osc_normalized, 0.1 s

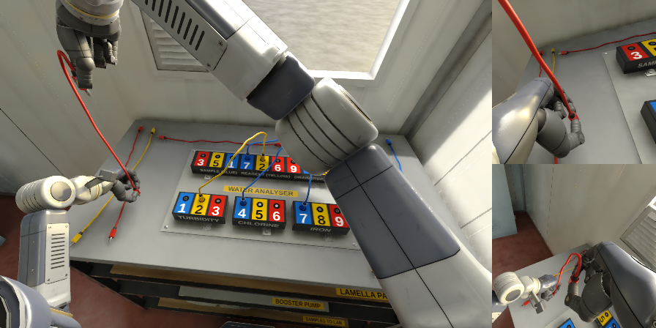R 424 306 1210, -21 28 -94, 79 61 0, 2, tips 17 34 107, 19 58 109, 6 45 63, -10 43 56, -22 42 51. L 466 365 850, 15 -35 -93, -96 -27 -6, 3, tips 17 -32 107, 18 -57 109, 6 -43 74, -10 -41 66, -22 -39 60. Base. Camera 112 10 1387, 68 6 -73, 9 -100 0

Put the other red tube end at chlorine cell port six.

[0.000, 0.000, 0.000, 0.000, 0.000, 0.000, 1.00, 0.000, 0.000, 0.000, 0.000, 0.000, 0.000, 0.000, 0.000, 0.000, 0.000, 0.000, 0.000, 0.000, 0.000, 0.000, 0.000, 0.000, 0.000, 0.000, 0.000, 0.000, 1.00, 0.006, -0.052, -0.038, 0.010, 0.046, -0.044, 0.000, 0.000, 0.000, 0.000, 0.000, -0.006, 0.000, 0.000, 0.000, 0.000, 0.000, 0.000]
